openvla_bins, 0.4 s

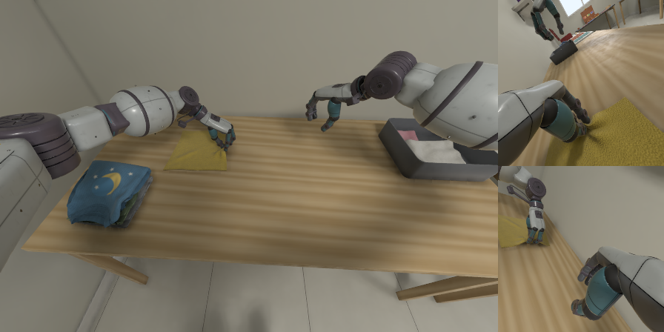R 250 -161 675, -4 57 82, -50 -72 48, 44, tips 21 26 153, 30 90 154, 6 91 154. L -110 -92 859, 9 66 74, -100 5 8, 0, tips 19 -47 153, 35 -62 155, 5 -65 154. Base. Head 0 49. Camera 1395, 0 -66 -75

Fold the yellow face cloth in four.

128 128 128 128 128 128 95 128 128 128 128 128 128 128 128 128 166 131 125 128 128 128 0 128 128 128 128 128 128 128 128 128 128 128 128 128 128
